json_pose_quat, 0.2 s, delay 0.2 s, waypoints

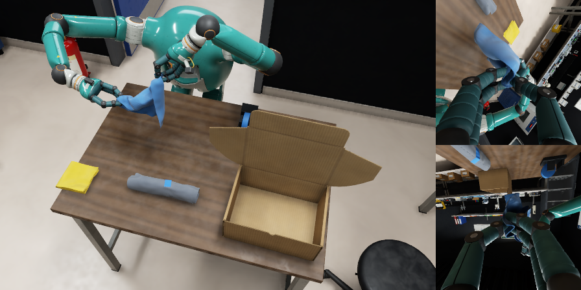R 562 -89 264, 14 97 -20, -99 15 1, 0, tips 0 -6 146, 12 3 146, -12 5 148. L 521 67 389, 29 -64 -72, 50 -54 68, 0, tips 0 7 142, 12 -8 145, -12 -6 144. Base. Camera 1321 470 1184, -58 -15 -80, -25 97 1
{"right": {"position": [0.562, -0.089, 0.264], "rotation": [0.476, -0.503, 0.589, 0.416], "gripper": 0.000, "thumb": [0.000, -0.006, 0.146], "index": [0.012, 0.003, 0.146], "middle": [-0.012, 0.005, 0.148]}, "left": {"position": [0.521, 0.067, 0.389], "rotation": [0.376, 0.876, 0.302, 0.033], "gripper": 0.000, "thumb": [0.000, 0.007, 0.142], "index": [0.012, -0.008, 0.145], "middle": [-0.012, -0.006, 0.144]}, "base": [0.000, 0.000, 0.000]}

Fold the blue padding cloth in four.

{"right": {"position": [0.554, -0.101, 0.284], "rotation": [0.396, -0.550, 0.653, 0.339], "thumb": [0.000, 0.022, 0.128], "index": [0.012, -0.017, 0.135], "middle": [-0.012, -0.021, 0.134]}, "left": {"position": [0.514, 0.075, 0.366], "rotation": [0.379, 0.861, 0.338, 0.014], "thumb": [0.000, -0.010, 0.132], "index": [0.012, 0.007, 0.138], "middle": [-0.012, 0.007, 0.138]}}
